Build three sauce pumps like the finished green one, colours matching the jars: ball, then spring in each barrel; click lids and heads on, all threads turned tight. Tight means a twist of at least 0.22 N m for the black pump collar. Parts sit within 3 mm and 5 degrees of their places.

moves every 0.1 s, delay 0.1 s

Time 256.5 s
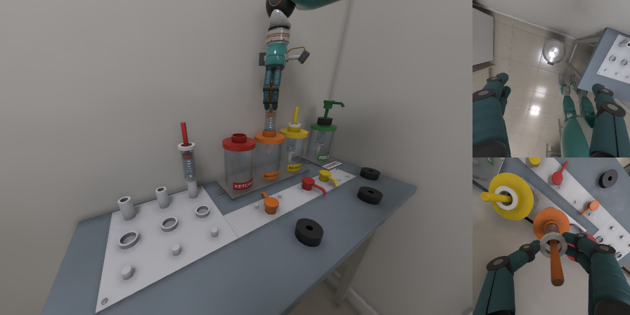C524 R526511374499600497468497405030t500477644i512524646m488526646e584447328 L380481243499600500571501571126t500575645i512426647m488426647e396435171 E455524

hold
R500507500
R500516500
R501523500499500500500e499503501
R501526500499500501500t500534483m500469487e498504502
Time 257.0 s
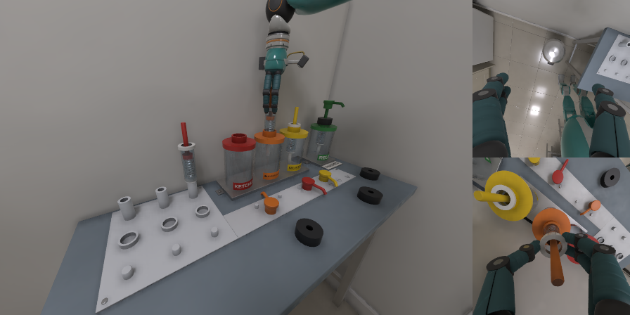C524 R526515374499600497468497405030t500477644i512524646m488526646e584448328 L380481243499600500571501571126t500575645i512426647m488426647e396435171 E455524

R500525500e498504502
R501524500
R500517500
R500511500t500527489i500479493m500476492
R500505500t500509497i500493498m500491498
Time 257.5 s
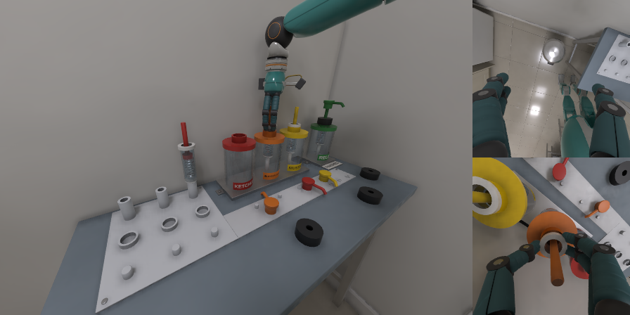C524 R526527374499600496468496405030t500477644i512524646m488526646e582451329 L380481243499600500571501571126t500575645i512426647m488426647e396435171 E455524

Rt500499500i500501500m500501500
Rt500499500i500503501m500502500
Rt500499499i500504501m500504500
Rt500498499i500505501m500505500
Rt500494500i500510502m500505500
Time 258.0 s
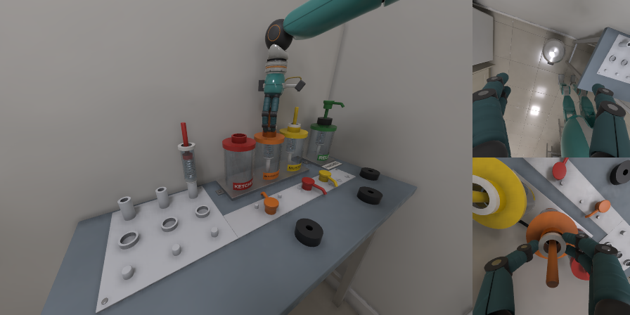C524 R526528374498600496468496405036t500473645i512524645m488528646e582451329 L380481243499600500571501571126t500575645i512426647m488426647e396435171 E455524

Rt500494501i500512503
Rt500495501i500513503
Ri500504501
Ri500499500
R500499500
